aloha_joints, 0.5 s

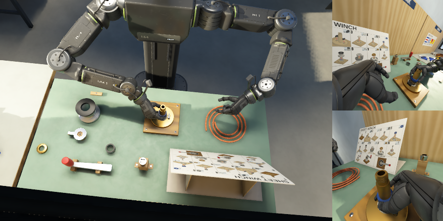R joints 68 40 -98 121 26 -35 108, 417 48 852, -20 67 -71, 97 26 -3, 22, tips 13 15 104, 13 63 105, 5 37 57, -8 35 51, -18 34 46. L joints 101 97 -117 112 149 -44 -16, 398 292 950, -21 -80 -57, -97 26 -1, 25, tips 13 -13 105, 13 -65 106, 6 -37 62, -8 -34 55, -18 -33 50. Torso joints 672. Camera 840 64 1819, -41 0 -91, -9 100 4
[1.765, 1.686, -2.044, 1.963, 2.592, -0.765, -0.275, 0.31, 0.013, -0.013, 0.105, 0.013, -0.065, 0.106, 0.006, -0.037, 0.062, -0.008, -0.034, 0.055, -0.018, -0.033, 0.050, 1.189, 0.700, -1.708, 2.113, 0.456, -0.615, 1.885, 0.27, 0.013, 0.015, 0.104, 0.013, 0.063, 0.105, 0.005, 0.037, 0.057, -0.008, 0.035, 0.051, -0.018, 0.034, 0.046, 0.672]

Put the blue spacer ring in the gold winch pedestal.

[1.765, 1.686, -2.045, 1.963, 2.592, -0.765, -0.276, 0.32, 0.013, -0.013, 0.105, 0.013, -0.066, 0.106, 0.006, -0.037, 0.061, -0.008, -0.033, 0.055, -0.018, -0.033, 0.050, 1.190, 0.700, -1.708, 2.114, 0.456, -0.616, 1.885, 0.32, 0.013, 0.012, 0.104, 0.012, 0.066, 0.105, 0.005, 0.037, 0.057, -0.008, 0.035, 0.050, -0.018, 0.034, 0.046, 0.672]
